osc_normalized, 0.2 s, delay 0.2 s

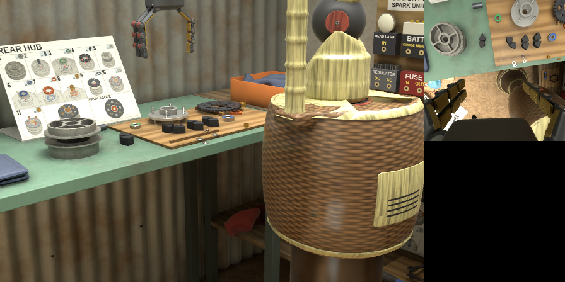R 356 285 1102, 0 0 -100, 0 -100 0, 132. Base. Camera -977 1070 1306, 79 -55 -27, -57 -82 -1

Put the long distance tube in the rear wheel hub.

[0.017, 0.000, -0.006, 0.000, 0.005, 0.000, -1.00, 0.002, 0.000, 0.000]
